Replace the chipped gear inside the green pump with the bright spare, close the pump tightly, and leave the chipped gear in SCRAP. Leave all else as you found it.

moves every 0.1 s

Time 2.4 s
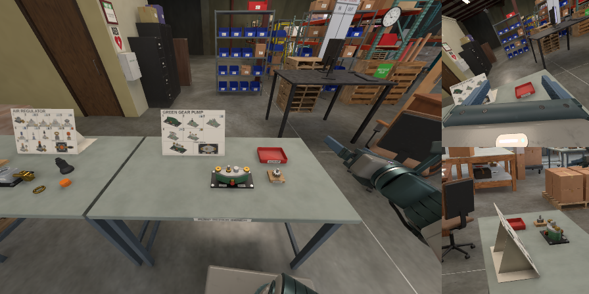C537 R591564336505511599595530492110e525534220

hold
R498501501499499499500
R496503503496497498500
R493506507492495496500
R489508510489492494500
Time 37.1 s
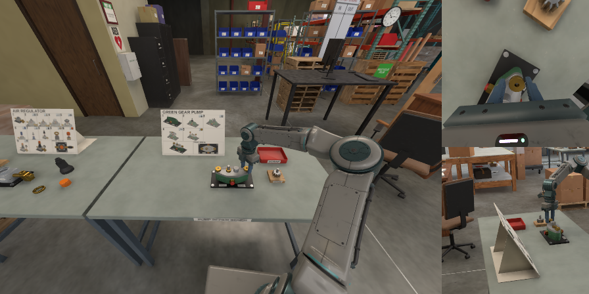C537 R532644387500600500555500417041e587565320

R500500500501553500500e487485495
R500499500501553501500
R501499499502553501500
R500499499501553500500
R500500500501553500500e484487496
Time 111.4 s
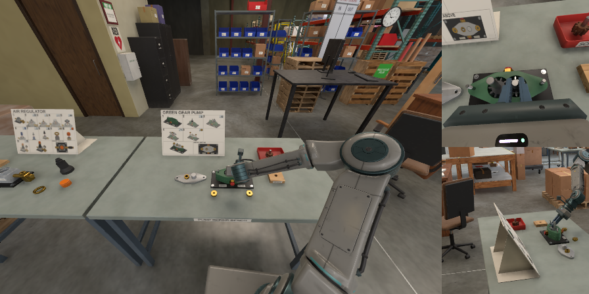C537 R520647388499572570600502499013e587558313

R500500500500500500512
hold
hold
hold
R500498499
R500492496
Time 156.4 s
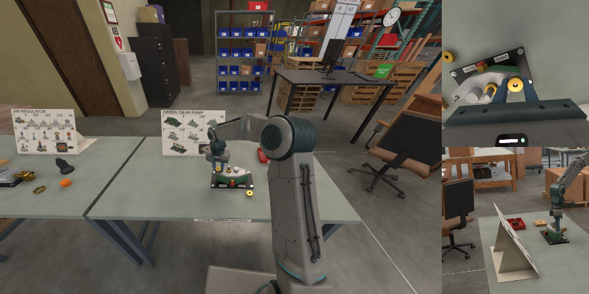C537 R495646387499600500406499535030e538548319

R502498499501558500500
R502498499501558500500
R502498499501558500500
R502498499501554500500
R502498499501535500500
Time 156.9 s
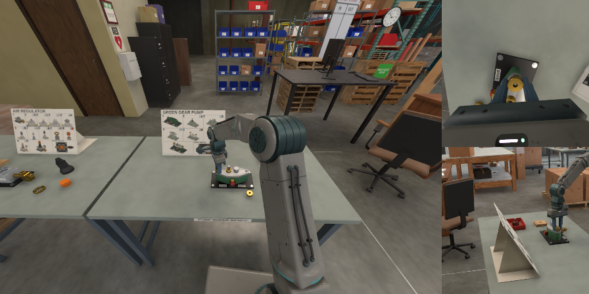C537 R495646387500600499478501597030e531547316

R503498499501514500500
hold
hold
R501499499500500500500
hold
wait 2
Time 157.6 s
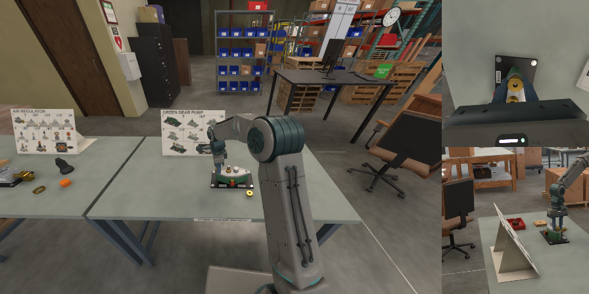C537 R495646387500600499483501599030e530546316

R500500500
hold
hold
hold
R502499499500499500511
R503498499501494500500
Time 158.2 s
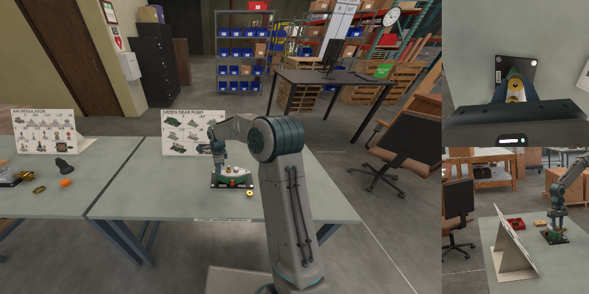C537 R495646387500600499482501598041e530546316

R503498499500476500500
R500499500500457500500
R499500501499447499500
R500500500499445499500
R500500500499445499500e516504507
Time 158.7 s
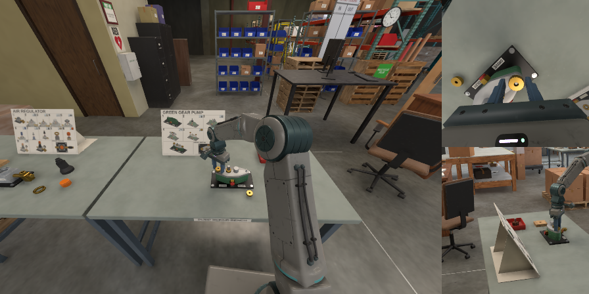C537 R496645387500600500416500554041e535547318

R500500500499445500500
R500500500499445500500
R500501500499445499500
R500500500499445499500
R500500500499445499500
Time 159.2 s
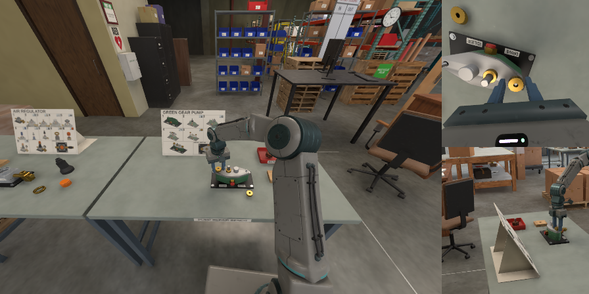C537 R495645387500600500405500468041e542549321

R500500500499445499500e517509508
R500501500499445499500
R501501501498445499500
R500500500498445499500
R499500500499445499500
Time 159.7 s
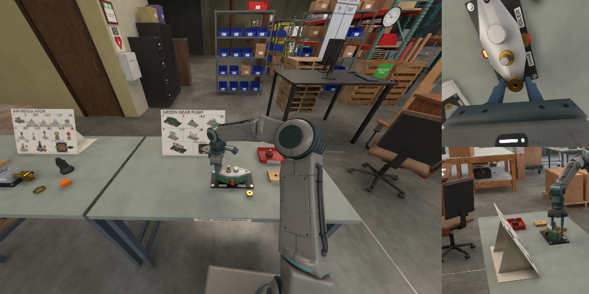C537 R496645387500600500485500401041e550554325

R500500500499445500500e517511509
R500501500499445500500
R500501500499445499500
R499500500499445499500
R499500500499449499460e514515509
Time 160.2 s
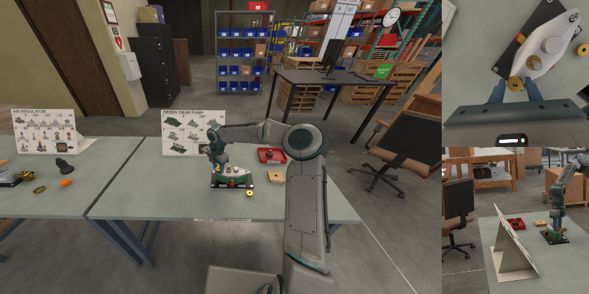C537 R495645387500600500575500434041e558560329

R501500500499467500500
R501500500499486500500
hold
hold
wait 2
R501500500501523500500
